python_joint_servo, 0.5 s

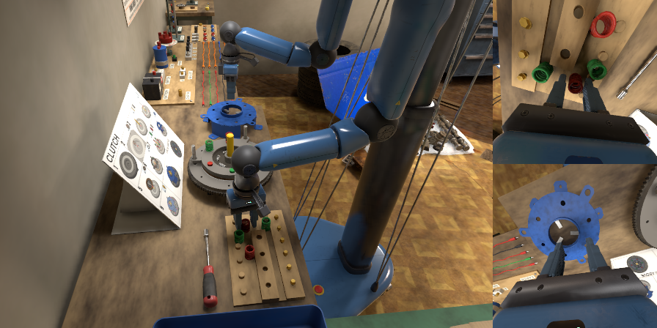R joints 14 -2 108 0 -106 -6, 409 -298 165, 0 0 -100, 14 99 0, 42. L joints 5 -3 86 0 -83 -83, 406 242 35, 0 0 -100, 98 20 0, 34. Torso joints 836. Base. Camera 476 855 742, -9 -78 -63, -99 10 1
right.servo_j([0.247, -0.037, 1.888, 0.001, -1.852, -0.104])
right.gripper.move(0.042)
left.servo_j([0.082, -0.054, 1.495, 0.002, -1.443, -1.448])
left.gripper.move(0.034)
torso.move(0.836)
base.move(0.000, 0.000, 0.000)

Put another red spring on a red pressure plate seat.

left.servo_j([0.082, -0.053, 1.494, 0.002, -1.442, -1.448])
left.gripper.move(0.014)
